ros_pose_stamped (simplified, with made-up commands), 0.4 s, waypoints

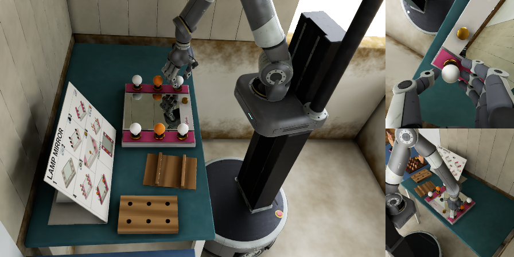R 315 -310 934, 0 0 -100, 95 31 0, 48, tips 0 -36 176, 30 35 178, 0 35 178, -30 34 178. Base. Camera 745 837 1923, -29 -62 -73, -94 31 11
pose: {position: {x: 0.3149, y: -0.3095, z: 0.9339}, orientation: {x: 0.586, y: 0.810, z: -0.001, w: 0.001}}
gripper: {position: 0.0481}
thumb: {thumb_x: 0.0000, thumb_y: -0.0364, thumb_z: 0.1761}
index: {index_x: 0.0303, index_y: 0.0345, index_z: 0.1781}
middle: {middle_x: 0.0000, middle_y: 0.0350, middle_z: 0.1779}
ring: {ring_x: -0.0303, ring_y: 0.0342, ring_z: 0.1781}
base: {forward: 0.0000, left: 0.0000, turn_left: 0.000}

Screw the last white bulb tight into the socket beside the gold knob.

pose: {position: {x: 0.3162, y: -0.3111, z: 0.9339}, orientation: {x: 0.164, y: 0.986, z: -0.001, w: 0.001}}
gripper: {position: 0.0451}
thumb: {thumb_x: 0.0000, thumb_y: -0.0304, thumb_z: 0.1761}
index: {index_x: 0.0303, index_y: 0.0295, index_z: 0.1781}
middle: {middle_x: 0.0000, middle_y: 0.0360, middle_z: 0.1779}
ring: {ring_x: -0.0303, ring_y: 0.0292, ring_z: 0.1781}
base: {forward: -0.0001, left: 0.0000, turn_left: 0.000}
